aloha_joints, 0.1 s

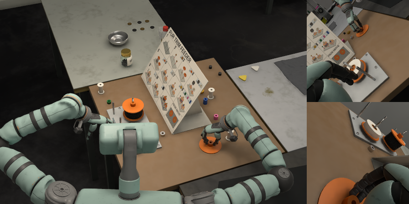R joints 67 85 -28 99 139 -86 -18, 580 -292 21, 0 0 -100, 32 95 0, 18, tips 13 23 105, 18 54 106, 4 55 105. L joints 106 86 -50 123 132 -79 27, 501 140 132, 0 0 -100, -45 89 0, 81, tips 13 11 103, 18 -89 104, 4 -89 106. Torso joints 41. Base. Camera -699 -111 1428, 73 3 -68, 4 -100 0
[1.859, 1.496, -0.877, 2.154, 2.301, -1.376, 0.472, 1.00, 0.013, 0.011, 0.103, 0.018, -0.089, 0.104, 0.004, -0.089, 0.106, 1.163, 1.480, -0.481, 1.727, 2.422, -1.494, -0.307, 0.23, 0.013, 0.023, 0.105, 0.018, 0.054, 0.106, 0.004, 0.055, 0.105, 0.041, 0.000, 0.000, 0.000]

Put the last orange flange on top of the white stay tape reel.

[1.859, 1.495, -0.878, 2.153, 2.301, -1.376, 0.472, 1.00, 0.013, 0.011, 0.103, 0.018, -0.089, 0.104, 0.004, -0.090, 0.106, 1.155, 1.473, -0.482, 1.726, 2.413, -1.488, -0.314, 0.03, 0.013, 0.026, 0.104, 0.018, 0.050, 0.105, 0.004, 0.052, 0.105, 0.041, 0.000, 0.000, 0.000]
